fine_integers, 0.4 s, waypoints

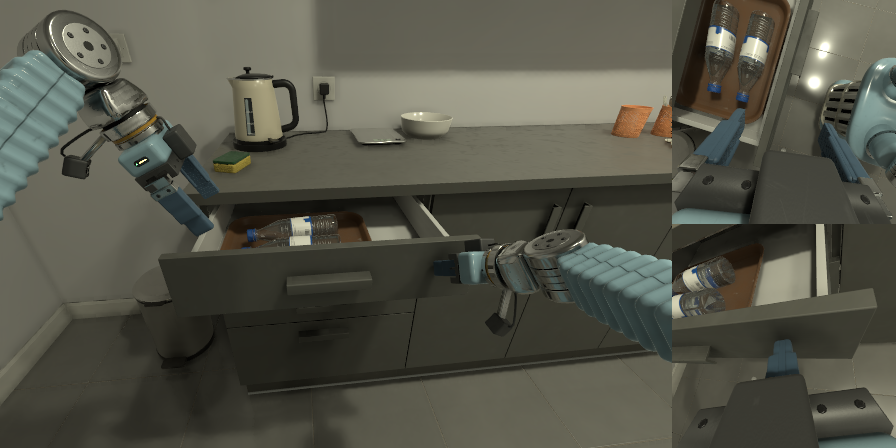R 513 -267 58, 77 29 -57, 21 -96 -20, 0. L 509 142 215, 15 -41 -90, -99 -11 -12, 94. Camera 62 -10 421, 87 -10 -49, -11 -99 0
51341,-26659,5798,-25601,-1517,-12756,0,50925,14179,21541,21215,-19437,5902,9400

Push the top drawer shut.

59327,-26912,5638,-23786,-1819,-14625,24,50937,14155,21528,21213,-19438,5887,9400
